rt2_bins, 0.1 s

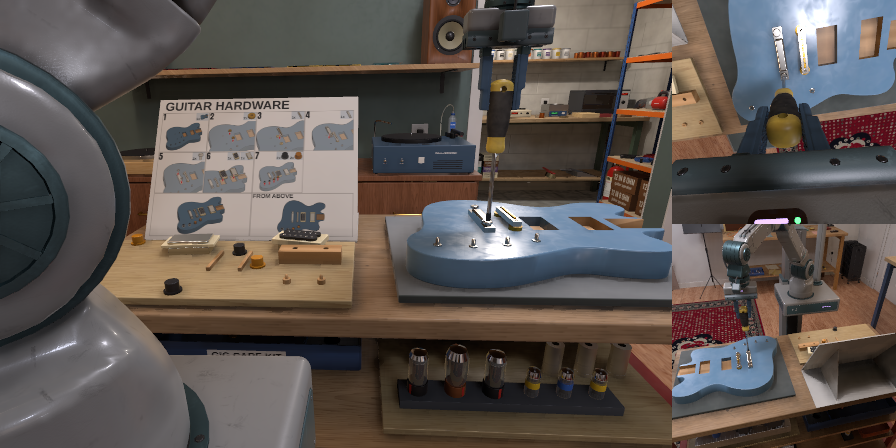R 531 -350 1117, 0 -1 -100, -7 -100 1, 31. Camera -96 -152 1134, 95 7 -31, 7 -100 -2

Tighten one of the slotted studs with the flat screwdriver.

0 127 127 128 128 130 89 205
